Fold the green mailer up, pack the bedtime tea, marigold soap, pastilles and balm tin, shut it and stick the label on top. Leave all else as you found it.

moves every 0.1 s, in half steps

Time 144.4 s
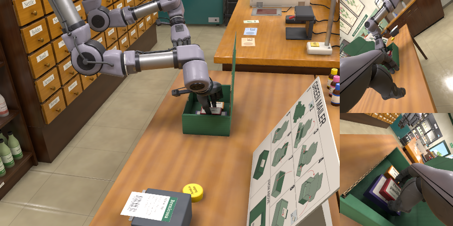C530 R525652520526597504516492598046t514515624i523576625m505575626r488543555l472540550e434591502 L500635605509598484496517599050t515486624i523421625m505421625r489460566l473462560e420594624

Ri500501500m500501500
Rt500499500i500501500m500501500
Rt500497500i500503500m500503500
Rt501494500i501506500m500507500r500499503l500499503
Rt501496500r500499505l500499504
Rt501499500r500499505l500499504
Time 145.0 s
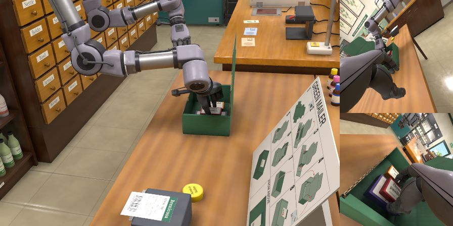C530 R525652520526597504516492598057t515510624i524582625m505582626r488542559l473539554e434591502 L501635605509598484496517599050t515486624i523421625m505421625r489460566l473462560e420594624

Rr500499505l500499505
Rr500499505l500499504
R500498500r500499504l500499504
R500482500r500499503
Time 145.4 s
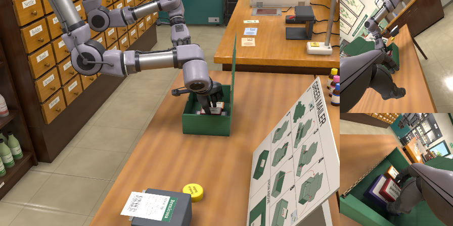C530 R525652520526597504516492598057t515511624i524583625m505583626r489541564l473538559e434591502 L501635605509598484496517599050t515486624i523421625m505421625r489460566l473462560e420594624

R500466497t500499500i500501500r500499502
R499452491500504500500
R496444484500512500500i500502500m500501500
R489454464501526502500t500499500m500502500
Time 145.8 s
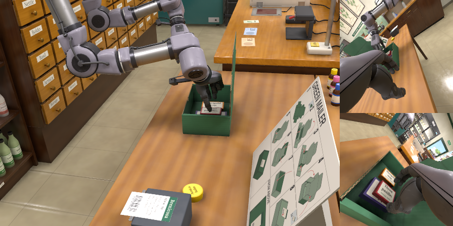C530 R524641517526597502523492597059t515510624i524584625m505583626r489540566l473538559e430592500 L501635605509598484496517599050t515486624i523421625m505421625r489460566l473462560e420594624

R485472444501540502500t500499500
R481490425500552500500t500498500i500501500
R479502416500556500500m500501500
R477504413500560500500t500498500i500502500m500502500
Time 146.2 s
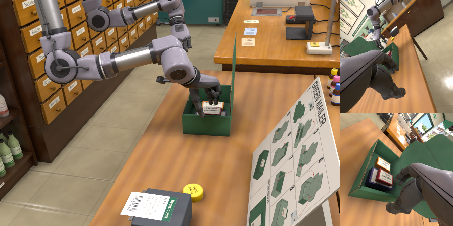C530 R521639503524597494554492584061t515509624i524585625m505585626r489540566l473538559e418592490 L500635605509598484496517599050t515486624i523421625m505421625r489460566l473462560e420594624

R479504412499560498500i500501500m500501500
R477506413499560498500t500498500i500502500m500502500
R478508415499560498500
R479506412499562498500t500498500i500502500m500502500
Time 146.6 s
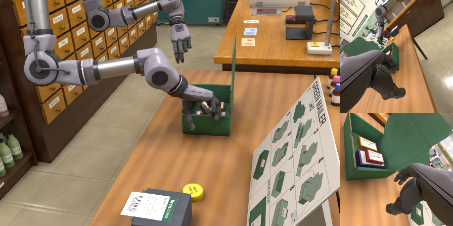C530 R515640481519597483588491546065t515507624i524587625m505587626r489540566l473538559e406590482 L500635605509598484496517598050t515486624i523421625m505421625r489460566l473462560e420594624

R479506412498560501500
R481508412498560501500t500498500
R480508411497562500500i500501500m500501500
R479508409497562500500i500502500m500502500
